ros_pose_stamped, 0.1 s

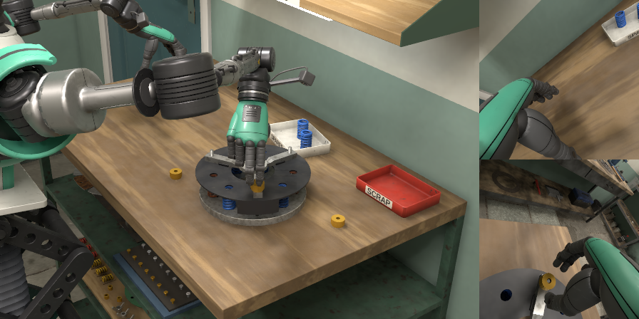R 426 -344 116, -2 -1 -100, -65 -76 2, 41, tips 15 18 124, 23 74 125, 6 74 125, -10 41 66, -22 39 60. L 485 154 149, 0 -1 -100, -100 0 0, 96, tips 15 12 123, 21 -106 124, 4 -106 125, -13 -107 122, -28 -104 102. Base. Camera -244 -1310 796, 48 73 -48, 84 -55 0
right_pose: {position: {x: 0.4264, y: -0.3440, z: 0.1157}, orientation: {x: 0.939, y: -0.344, z: -0.007, w: 0.007}}
right_gripper: {position: 0.0409}
right_thumb: {thumb_x: 0.0147, thumb_y: 0.0185, thumb_z: 0.1245}
right_index: {index_x: 0.0232, index_y: 0.0745, index_z: 0.1252}
right_middle: {middle_x: 0.0064, middle_y: 0.0744, middle_z: 0.1250}
right_ring: {ring_x: -0.0098, ring_y: 0.0407, ring_z: 0.0659}
right_little: {little_x: -0.0217, little_y: 0.0390, little_z: 0.0596}
left_pose: {position: {x: 0.4850, y: 0.1538, z: 0.1489}, orientation: {x: 0.707, y: -0.707, z: 0.004, w: 0.000}}
left_gripper: {position: 0.0960}
left_thumb: {thumb_x: 0.0151, thumb_y: 0.0120, thumb_z: 0.1231}
left_index: {index_x: 0.0211, index_y: -0.1057, index_z: 0.1242}
left_middle: {middle_x: 0.0040, middle_y: -0.1062, middle_z: 0.1253}
left_ring: {ring_x: -0.0125, ring_y: -0.1069, ring_z: 0.1215}
left_little: {little_x: -0.0281, little_y: -0.1044, little_z: 0.1022}
base: {forward: 0.0000, left: 0.0000, turn_left: 0.000}

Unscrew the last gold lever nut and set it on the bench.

right_pose: {position: {x: 0.4270, y: -0.3450, z: 0.1013}, orientation: {x: 0.939, y: -0.343, z: -0.006, w: 0.007}}
right_gripper: {position: 0.0337}
right_thumb: {thumb_x: 0.0147, thumb_y: 0.0235, thumb_z: 0.1245}
right_index: {index_x: 0.0233, index_y: 0.0705, index_z: 0.1252}
right_middle: {middle_x: 0.0064, middle_y: 0.0694, middle_z: 0.1250}
right_ring: {ring_x: -0.0099, ring_y: 0.0407, ring_z: 0.0660}
right_little: {little_x: -0.0215, little_y: 0.0391, little_z: 0.0597}
left_pose: {position: {x: 0.4851, y: 0.1538, z: 0.1489}, orientation: {x: 0.707, y: -0.707, z: 0.003, w: 0.000}}
